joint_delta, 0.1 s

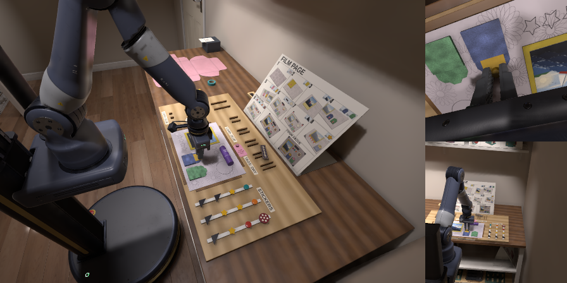R joints 14 41 104 1 35 -13, 433 -88 36, 0 1 -100, 1 100 1, 13. Torso joints 502. Base. Camera 307 -550 594, 25 65 -72, 94 -35 1

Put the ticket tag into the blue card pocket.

R502496507499498499497 B500500500
